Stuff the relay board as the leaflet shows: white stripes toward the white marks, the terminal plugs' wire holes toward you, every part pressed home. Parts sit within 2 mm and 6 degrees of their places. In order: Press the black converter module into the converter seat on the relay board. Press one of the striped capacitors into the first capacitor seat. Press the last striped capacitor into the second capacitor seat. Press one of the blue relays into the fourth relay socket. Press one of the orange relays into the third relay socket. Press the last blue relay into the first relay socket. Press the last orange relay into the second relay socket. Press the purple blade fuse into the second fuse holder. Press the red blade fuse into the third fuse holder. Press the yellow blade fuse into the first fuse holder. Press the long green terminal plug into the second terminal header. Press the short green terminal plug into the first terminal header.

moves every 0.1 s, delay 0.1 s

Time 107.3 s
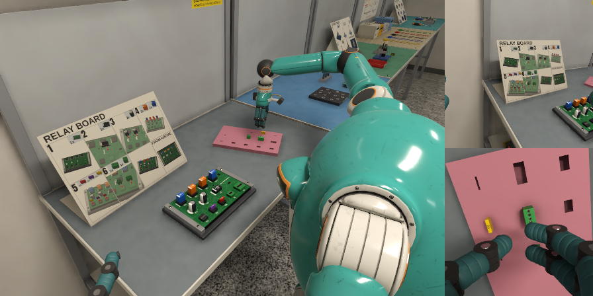C533 R542644522499600496463496407011t500485645i512513646m488513646e613574502 L446585301462508592592494538126t500575645i512426647m488426647e516635260

R504514510501494500500
R502510503
hold
hold
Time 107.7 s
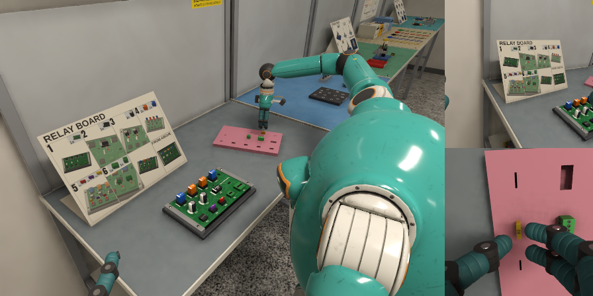C533 R545649527499600497472497404011t500485645i512513646m488513646e613575502 L446585301462508592592493538126t500575645i512426647m488426647e516635260

hold
R498505499500499500500
R498510499
R499513499499499500500
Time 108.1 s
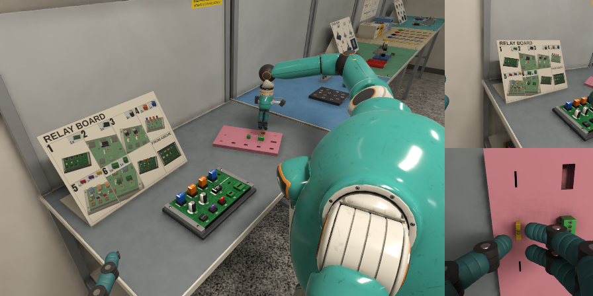C533 R544651527499600497473497404011t500485645i512513646m488513646e613576503 L446585301462508592592493538126t500575645i512426647m488426647e516635260

R500512500
R500511500500500500500
R500508500
R500504499
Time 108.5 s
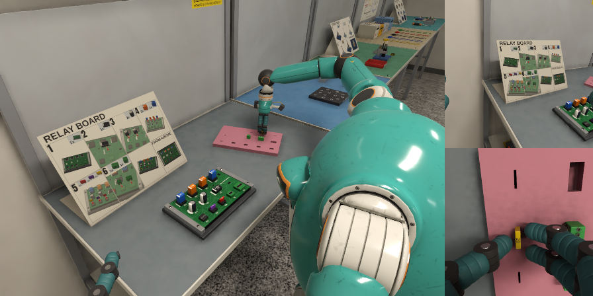C533 R544656527499600496473496404011t500485645i512513646m488513646e612578503 L446585301462508592592493538126t500575645i512426647m488426647e516635260

hold
R500500500
Rt500503500i500497500m500497500
Rt500504500i500496500
Rt500504500i500496500m500496500
